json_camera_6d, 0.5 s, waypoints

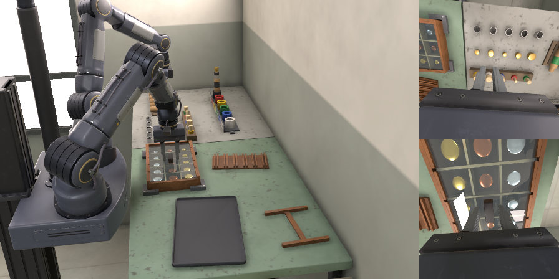R -143 63 1706, 3 90 43, -99 8 -11, 37. L -191 -183 1928, 3 90 43, -13 -42 90, 14. Base. Camera 840, -3 -90 -43
{"right": {"position": [-0.143, 0.063, 1.706], "rotation": [0.131, 0.424, -0.896, -0.991, 0.083, -0.105], "gripper": 0.037}, "left": {"position": [-0.191, -0.183, 1.928], "rotation": [-0.991, 0.082, -0.109, -0.134, -0.422, 0.897], "gripper": 0.014}, "base": [0.000, 0.000, 0.000]}

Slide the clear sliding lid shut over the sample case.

{"right": {"position": [-0.143, 0.065, 1.706], "rotation": [0.131, 0.422, -0.897, -0.991, 0.082, -0.106], "gripper": 0.070}, "left": {"position": [-0.191, -0.183, 1.928], "rotation": [-0.991, 0.082, -0.110, -0.135, -0.423, 0.896], "gripper": 0.014}, "base": [0.000, 0.000, 0.000]}
